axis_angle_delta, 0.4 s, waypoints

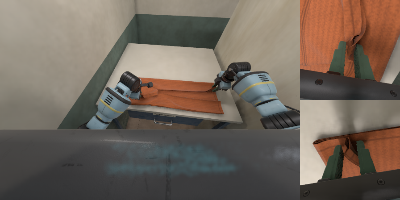R 577 -452 178, 24 1 -97, -96 14 -24, 24. L 513 67 193, 38 -11 -92, -91 12 -39, 16. Base. Head 0 54. Camera 93 0 714, 58 0 -81, 0 -100 0

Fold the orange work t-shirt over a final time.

right position: -2.0 0.3 0.4; rotation: 0.79 -0.61 -0.02 0.2; gripper: 2.8
left position: -2.2 0.3 0.5; rotation: 0.27 -0.93 0.23 0.3; gripper: 2.6
base: 0.0 0.0 0.0
head: 0.1 0.0
